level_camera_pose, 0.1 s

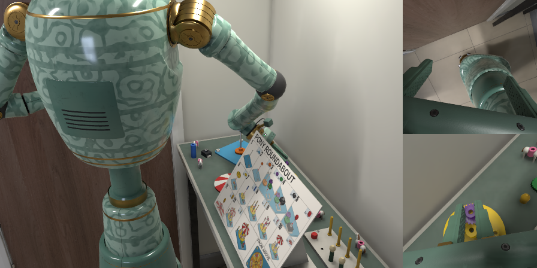R 268 769 1280, 72 61 -33, -42 -1 -91, 16. L -410 689 1373, 7 98 20, 94 0 -33, 110. Base. Camera 866, -2 46 89, 100 4 0
R567692570572561467458499409016 L397672593507598520594500467110 B500500500

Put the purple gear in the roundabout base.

R563693578578561482478499402008
